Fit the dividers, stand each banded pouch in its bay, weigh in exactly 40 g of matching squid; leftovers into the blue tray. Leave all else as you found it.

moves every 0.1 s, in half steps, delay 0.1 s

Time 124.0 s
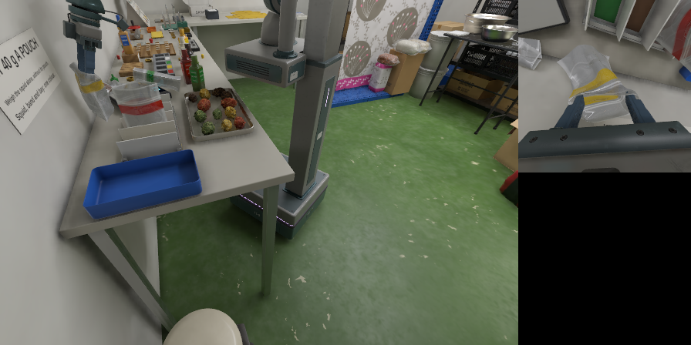C541 R380558418472592474568500427066e445472500

R541472422502494499500
R539480419502494499500e511522449
R539482419501492498500
R538482419501492498500
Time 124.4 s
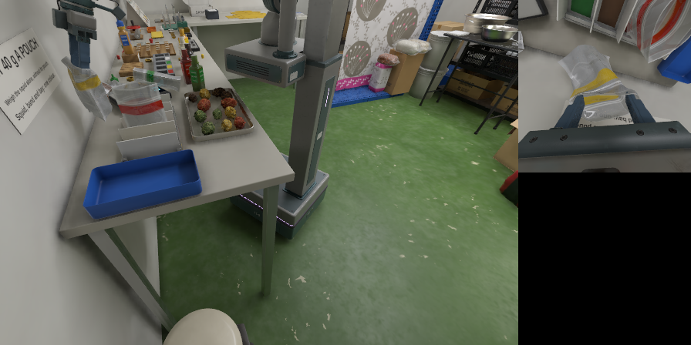C541 R389552403474593475571501430066e448474491

R543482420501494498500
R549486424502492499500
R549488438502482499500
R545492454502472501500
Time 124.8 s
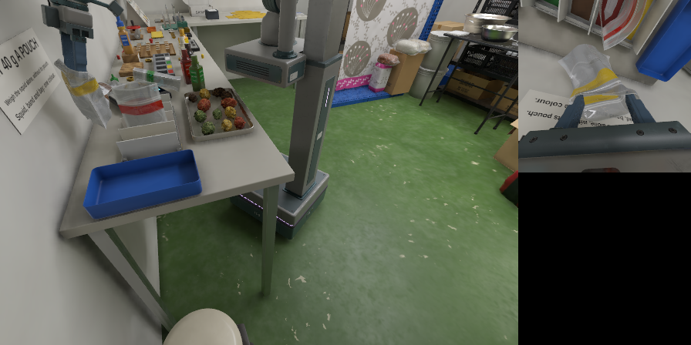C541 R397548387477594474575500434066e452479479

R544496464500464500500
R547498469501462498500
R548498473502460499500
R552498476502460499500
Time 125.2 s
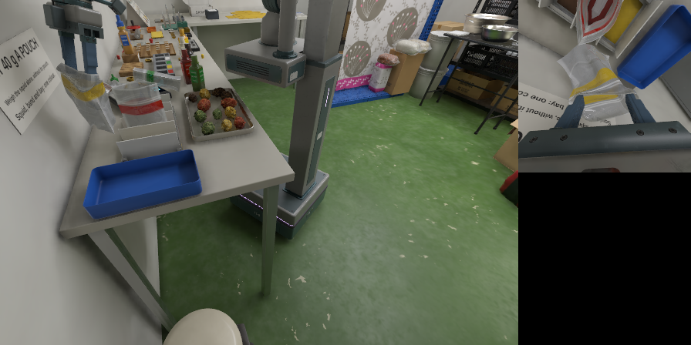C541 R407547379484594471588500453066e453481475

R553500481502460499500
R552502489502462499500
R553502495502462499500
R555500504502462501500
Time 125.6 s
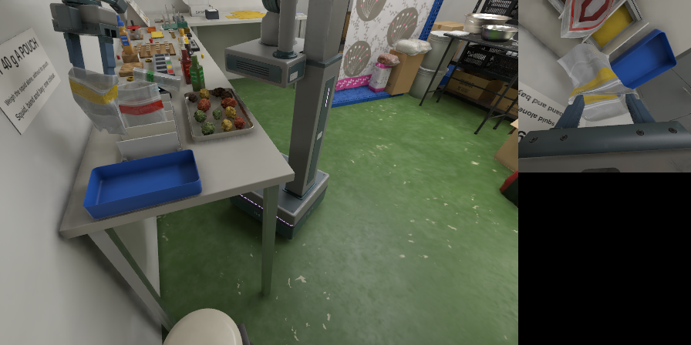C541 R417547375493595469598500479066e454482474

R555500510502460501500
R555500518502460501500e485490525
R556502525504460499500e486490529
R555504529504462499500
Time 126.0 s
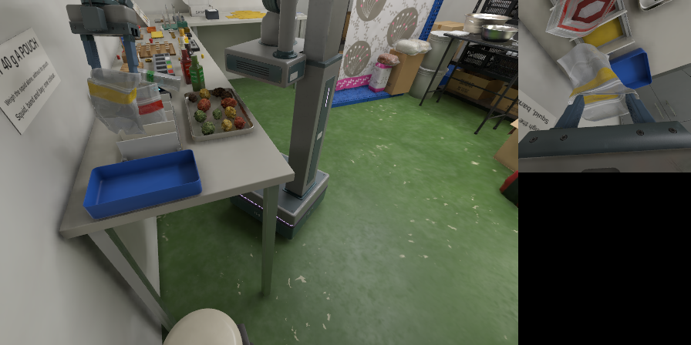C541 R428547377501595470600501507066e452479478

R554502531502462499500
R548502529502466499500
R530500518502478501500
hold
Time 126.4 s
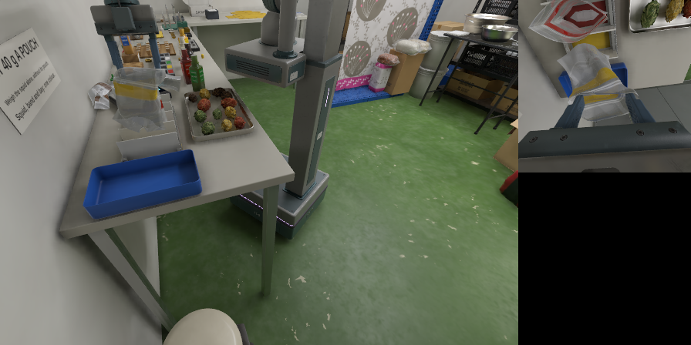C541 R439548383509596473595500532066e450476483

R502500501
hold
hold
hold
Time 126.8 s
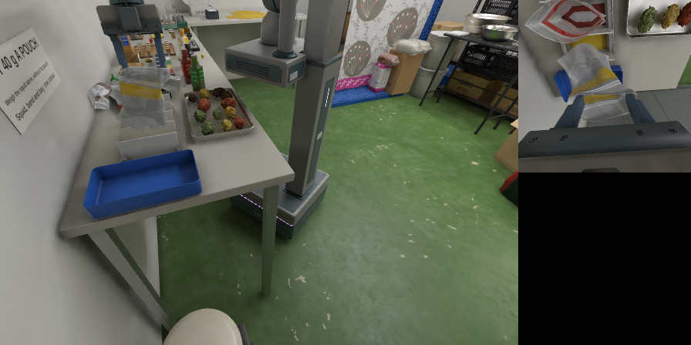C541 R440548383509596474593500536066e450476484

hold
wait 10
R495498513495486495500
R489496526490474491500
R484500531488470491500
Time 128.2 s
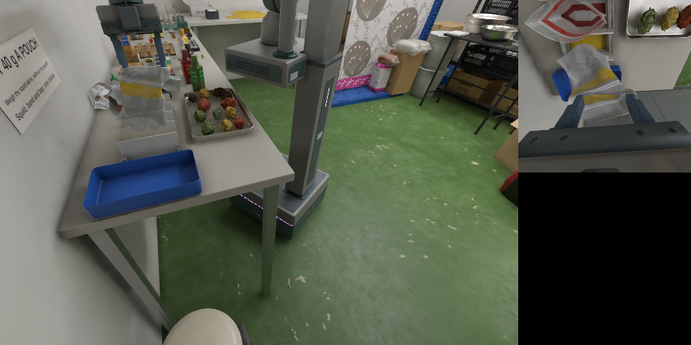C541 R440548385513595473591499541066e449476485

R488506524490474491500
R495518511494484492500
R495526505
R498530501501500496500
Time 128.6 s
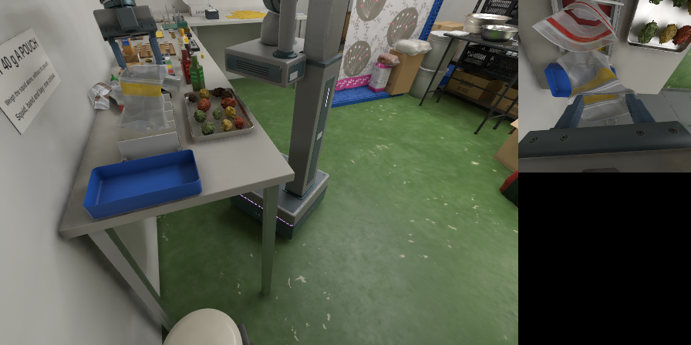C541 R438550389523593470584497554066e443481492

R498532499
R499532498
R496530499501500498500
R498518499
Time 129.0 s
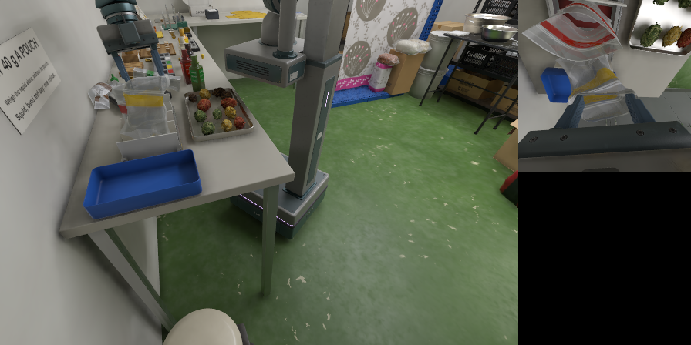C541 R437556388524592470584496554066e442485491

hold
hold
R499498502
hold
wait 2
